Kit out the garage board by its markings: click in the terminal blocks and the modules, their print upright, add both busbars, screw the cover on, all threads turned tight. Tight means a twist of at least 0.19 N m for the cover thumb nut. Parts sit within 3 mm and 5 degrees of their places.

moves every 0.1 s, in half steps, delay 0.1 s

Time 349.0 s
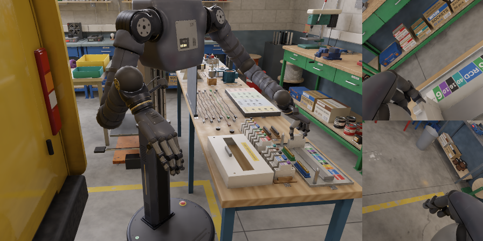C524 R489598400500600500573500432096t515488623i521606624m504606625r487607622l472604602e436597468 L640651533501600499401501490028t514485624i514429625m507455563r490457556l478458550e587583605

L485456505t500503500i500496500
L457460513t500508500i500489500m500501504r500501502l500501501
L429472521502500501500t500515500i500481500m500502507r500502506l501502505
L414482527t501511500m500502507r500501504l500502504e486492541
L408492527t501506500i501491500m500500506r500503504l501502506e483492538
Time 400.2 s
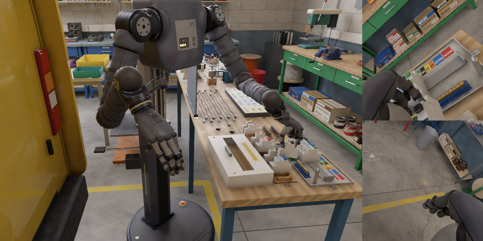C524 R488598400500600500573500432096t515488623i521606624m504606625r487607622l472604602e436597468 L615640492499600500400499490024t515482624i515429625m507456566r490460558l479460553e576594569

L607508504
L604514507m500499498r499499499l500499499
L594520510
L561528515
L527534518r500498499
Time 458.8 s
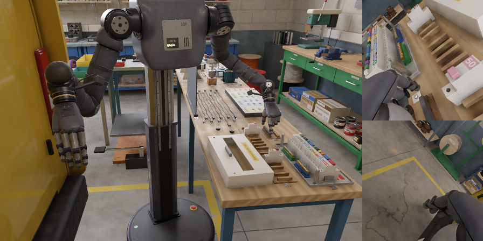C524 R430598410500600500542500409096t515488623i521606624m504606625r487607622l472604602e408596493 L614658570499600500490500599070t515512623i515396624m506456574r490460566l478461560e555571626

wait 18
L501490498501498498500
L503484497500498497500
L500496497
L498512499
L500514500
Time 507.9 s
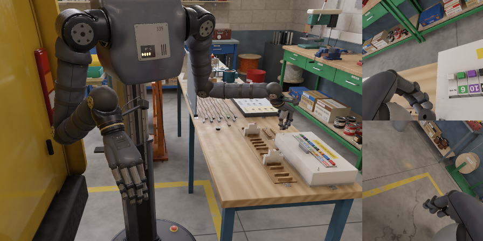C524 R469608387500600500557500418096t515488623i521606624m504606625r487607622l472604602e404603450 L624642541500600500418500442017t515472624i524440626m506438626r490457555l478458550e527598553

L500500497t500492498m500505498
L501502496t500489498m500506498
L501502493t500488497i499504499
L501504490i499505498m500507497
L502504489t500489497
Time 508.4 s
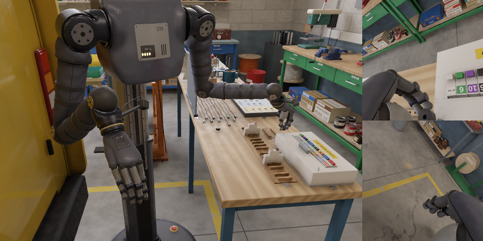C524 R469608387500600500557500418096t515488623i521606624m504606625r487607622l472604602e404603450 L624642540500600500418500442018t515472624i524440626m506438626r490457555l478458550e527598553

L502504489t500490497i499504498m500507497
L502504491t500489497
L500506497t501486496i499505499m500507497
L500506500t501484495i499506498m500509496
L500508500t501482495i499507498
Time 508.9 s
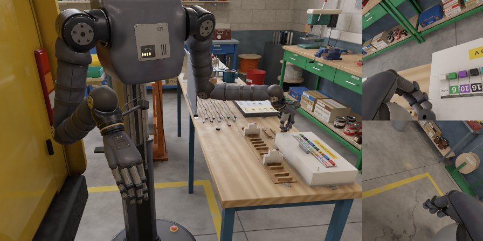C524 R469608387500600500557500418096t515488623i521606624m504606625r487607622l472604602e404603450 L624643537500600500418500442018t515472624i523440625m506438625r490457555l478458550e528599551

L500510500t501484495
L498512499
L498512499t500490498i500504499m499507498
L500508500
L500506500m500507497
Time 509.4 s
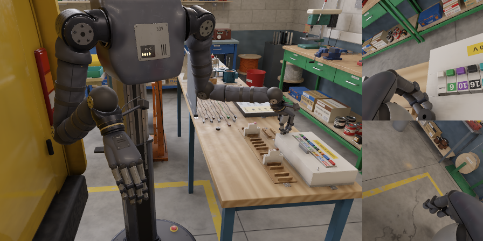C524 R469608387500600500557500418096t515488623i521606624m504606625r487607622l472604602e404603450 L624646537500600501418500442017t515471624i524441625m506438625r490457555l478458550e527599551

Lt500488497m500507497
L501506498499500502500
L500500500t500487496
L500500500500500500500
hold
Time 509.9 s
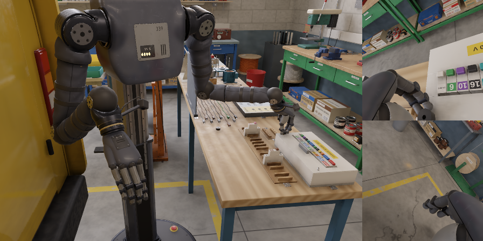C524 R469608387500600500557500418096t515488623i521606624m504606625r487607622l472604602e404603450 L624646537500600500418500442017t514472624i524441625m506438625r490457555l478458550e528599551

hold
hold
hold
L500502500499546502500t501485496i499505498m500508496
L500502500499592502500t501484496
L500500503500608500500m500509496e512414634
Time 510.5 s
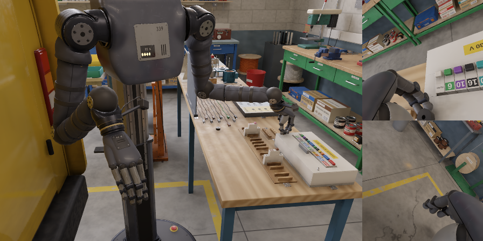C524 R469609387500600500557500418096t515488623i521606624m504606625r487607622l472604602e404603450 L624646537500600500411500454017t514472624i524441625m506438625r490457555l478458550e526597555

L500500503498608499500t501482494i498506498m499510496
L502500501498592499500t501481494
L502500501498574499500t500482495
L502500501499566502500t498483495e573402550
L503500503499562502500e566426525
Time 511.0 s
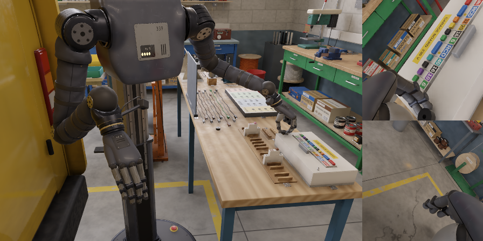C524 R469608387500600500557500418096t515488623i521606624m504606625r487607622l472604602e404603450 L624646537500600500409500540016t517471624i524441625m505439625r490457555l478458550e537571584

L502502504500558500500
L503502503500558500500t497484495m501508497
L505500504500562500500
L505500504498566499500
L504502501498582499500
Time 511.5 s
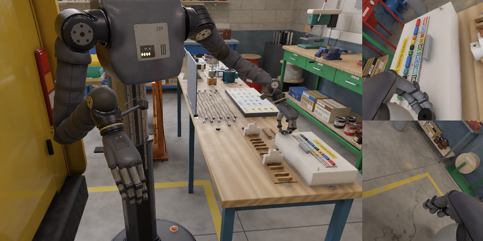C524 R469608387500600500556500417096t515488623i521606624m504606625r487607622l472604602e404603450 L624646537499600501445499583017t517471624i524440625m506439625r490457555l478458550e549561586

L504502501500600500500t496486496i499507498m499508497e570510449
L504502501500608500500i499506498
L504502501500610500500
L506500500500612500500t496487496
L507500501500612500500
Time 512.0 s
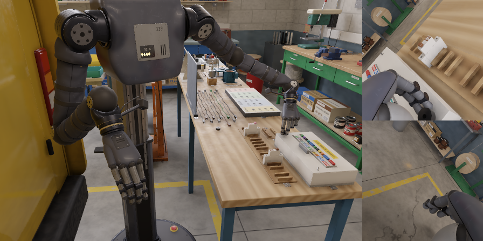C524 R469608387500600500557500418096t515488623i521606624m504606625r487607622l472604602e404603450 L623646537500600500531499595017t516471624i524440625m506439625r490457555l478458550e566565572

L507500501500610500500
L506498500500610500500t496485496i498507498
L507498498502610501500t496484495i498508497m500510496
L507498498502608501500
L505498497500574500500t496486496
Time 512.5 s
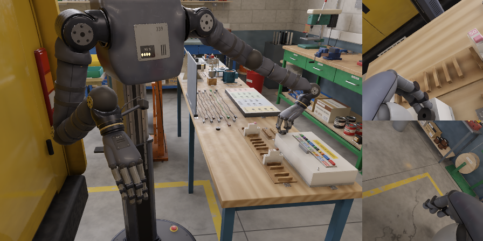C524 R469608387500600500557500418096t515488623i521606624m504606625r487607622l472604602e404603450 L623646538500600500598500521016t516470624i524439626m506437626r490457555l478458550e581565551

L505498497500530500500
hold
hold
L503500497500496500500t498488496i499507498m499510496
L503500497500488500500t499495499i500503500m500504499
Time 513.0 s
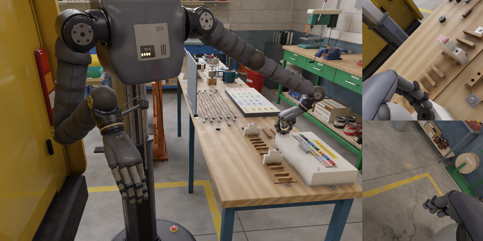C524 R469608387500600500557500418096t515488623i521606624m504606625r487607622l472604602e404603450 L624646538500600500599500488017t514470624i524440625m507437626r490457555l478458550e582564549

L503500497498464499500t500501500i500499500m500499500
L501500496500438497500t500502500i500498500m500498500
L501500496500414500500t500503500i499497500m500498500
L501500498500400500500t500504500i499496500m500497500e478496547
L501500498500396500500t501506500i500491499m500493499r500502504l501502503
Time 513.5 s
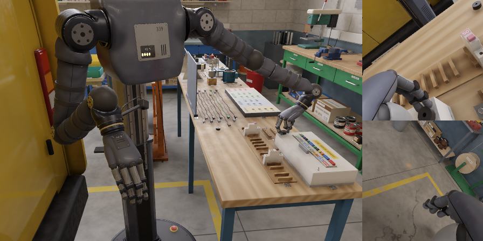C524 R469608387500600500557500417096t515488623i521606624m504606625r487607622l472604602e404603450 L624646537500600500595500532022t514472624i525437626m506434626r490457555l478458550e580565552

L500500500500394500500i499491499m500495499r500501503l500501503
L499500502498394499500i500494499r500502507l501502506
L499500502500394497500i500499500r500501504l500501503
L499498502500394500500
L499498502500396500500r500500502l500500502e420492569
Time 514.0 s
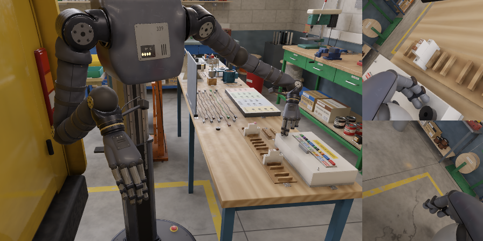C524 R469608387500600500556500417096t515488623i521606624m504606625r487607622l472604602e404603450 L624647537500600501524499597035t515478624i524427625m506428625r490459562l478460556e565564573

L499500502501404498500
L499502502501414498500r500500502
L500500500500426497500r500500502l500500502e479460534
L500500500500440497500
L498502499500452500500e497476513
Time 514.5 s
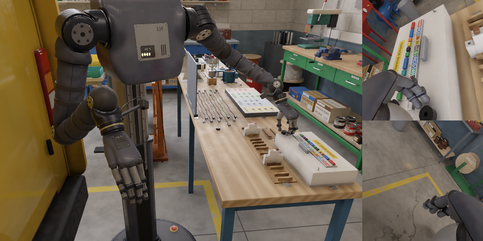C524 R469608387500600500557500418096t515488623i521606624m504606625r487607622l472604602e404603450 L624646538500600501441499581035t515478624i524428625m506428625r490459564l478460558e550558587

L498500496499454502500r500501501l501501501e472516505
L500498497498454499500e441562495
L500498500498452499500
L499500502500442500500
L500500500503426500500
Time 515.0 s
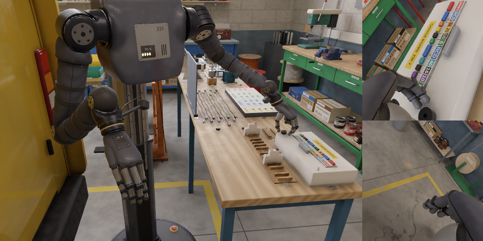C524 R469608387500600500557500418096t515488623i521606624m504606625r487607622l472604602e404603450 L624646537500600499412500547035t515478624i524428625m506428625r490460566l479461560e541565587

L503502500503414500500
L503502500501404498500
L501500498502396501500
L500500497502394501500
L501500498503394500500
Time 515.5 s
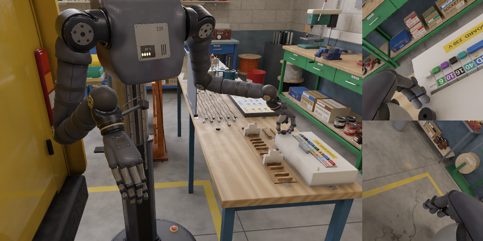C524 R469608387500600500557500418096t515488623i521606624m504606625r487607622l472604602e404603450 L624646538500600499406499467035t515478624i524428625m506428625r490460566l479461560e526594561

L500502500502394501500e546532379
L500500500502394501500
L500500500502394501500
L501500498502394501500
L501500498500394503500e590472422
